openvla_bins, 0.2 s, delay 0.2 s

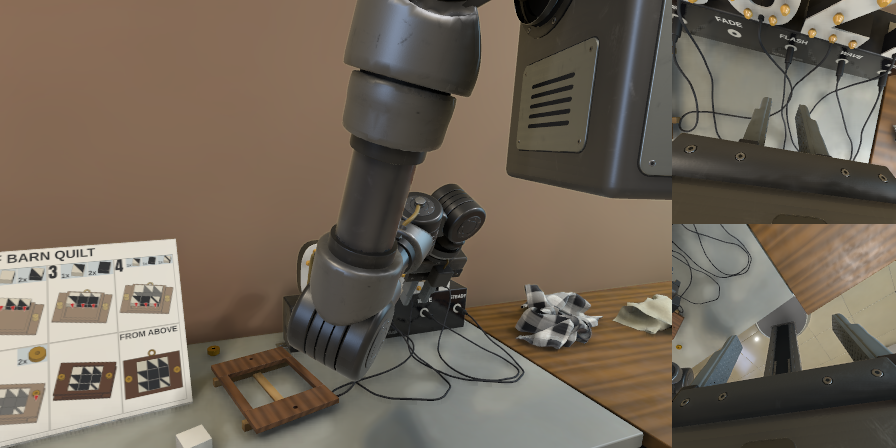R 464 -92 646, -2 98 19, 100 3 -3, 110. L 152 140 819, -19 76 62, 94 -4 34, 30. Camera 432, 2 -98 -19

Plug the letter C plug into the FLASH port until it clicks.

done
